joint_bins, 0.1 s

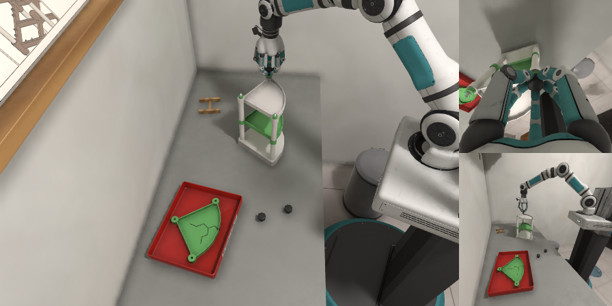R joints 21 43 75 0 62 154, 663 -229 293, 0 0 -100, -100 -9 0, 24, tips 0 -20 146, 19 -6 146, 12 16 147, -12 16 146, -19 -6 147. Torso joints 706. Base. Camera 233 787 1110, 34 -54 -77, -88 -48 -5

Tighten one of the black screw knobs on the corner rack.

128 128 128 128 128 128 15 128 125 130 132 126 130 132 133 130 125 133 130 122 126 130 128 128 128 128
